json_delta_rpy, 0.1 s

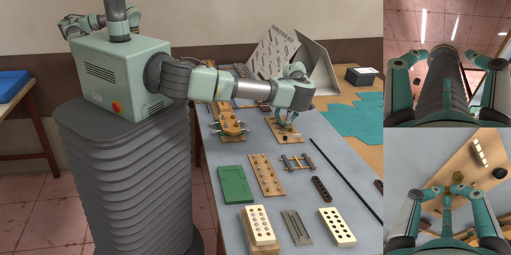R 559 -357 22, 0 0 -100, -87 49 0, 14, tips 0 -14 146, 13 8 146, -13 7 146. L 380 372 188, 0 -1 -100, 98 -18 0, 80, tips 0 48 147, 42 -24 146, -41 -24 146. Base. Camera -516 -736 709, 64 54 -55, 64 -77 -2

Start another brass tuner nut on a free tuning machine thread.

{"right": {"position": {"x": -0.2, "y": 0.9, "z": 4.7}, "rotation": {"roll": 0.0, "pitch": 0.0, "yaw": 0.5}, "grip": 0.00}}
